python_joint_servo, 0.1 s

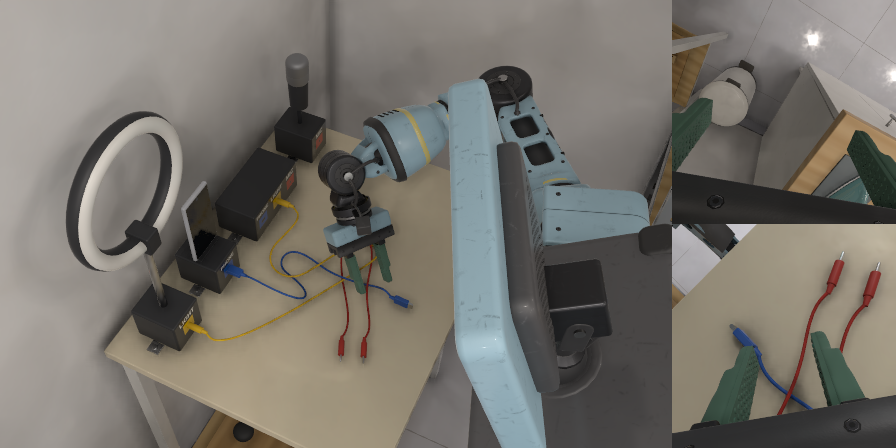R joints 112 76 -97 112 -59 82 -98, 356 -317 886, -36 47 -81, 78 62 1, 44. L joints 26 115 40 129 -46 100 -127, 289 321 1153, 0 0 -100, 0 100 0, 110. Torso joints 399. Base. Camera 286 466 2024, 11 -62 -78, -98 -17 0
right.servo_j([1.956, 1.332, -1.699, 1.956, -1.036, 1.430, -1.717])
right.gripper.move(0.044)
left.servo_j([0.454, 2.004, 0.703, 2.257, -0.802, 1.746, -2.219])
left.gripper.move(0.110)
torso.move(0.399)
base.move(0.000, 0.000, 0.000)

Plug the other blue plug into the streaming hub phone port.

right.servo_j([1.943, 1.294, -1.689, 1.997, -1.085, 1.556, -1.877])
